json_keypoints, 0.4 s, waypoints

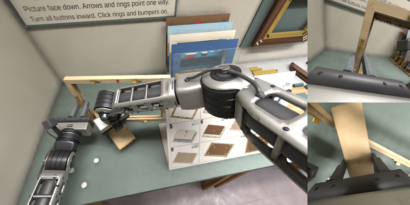R 387 188 38, 19 16 -97, 72 -69 2, 71. L 427 305 123, 99 11 1, 11 -99 0, 21. Base. Head 5 50. Camera 116 7 533, 64 6 -77, 9 -100 0
{"right": {"points": [364.5, 168.2, 154.1, 354.3, 219.5, 36.8, 420.4, 156.4, 39.1]}, "left": {"points": [308.1, 292.2, 121.8, 429.6, 284.9, 123.3, 425.0, 326.0, 123.3]}, "base": [0.0, 0.0, 0.000], "head": [0.087, 0.871]}

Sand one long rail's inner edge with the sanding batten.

{"right": {"points": [342.0, 144.6, 155.0, 334.8, 192.4, 37.8, 394.2, 136.8, 39.8]}, "left": {"points": [308.4, 291.7, 120.9, 428.8, 294.8, 122.0, 426.6, 314.6, 121.9]}, "base": [-0.1, 0.0, 0.000]}
